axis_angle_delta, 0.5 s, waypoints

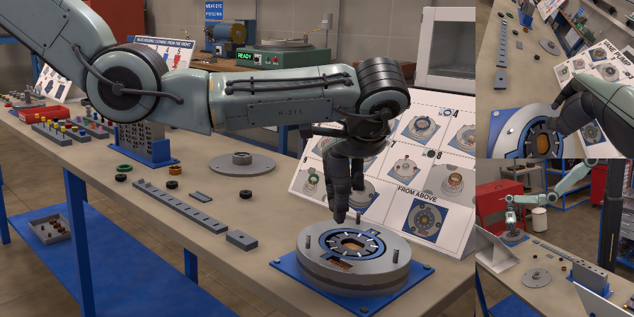R 682 195 92, 1 0 -100, -15 99 0, 10, tips 20 35 149, 21 77 150, 8 53 88, -13 48 79. Base. Camera 622 -575 430, -14 94 -31, 99 15 0

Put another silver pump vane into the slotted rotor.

position: -17.1 9.6 1.6; rotation: 0.00 0.03 -1.00 19.5; gripper: 1.0; thumb: 0.0 0.0 0.0; index: 0.0 -0.1 0.0; middle: 0.0 0.0 0.1; ring: 0.0 0.1 0.0
base: 0.0 0.0 0.0
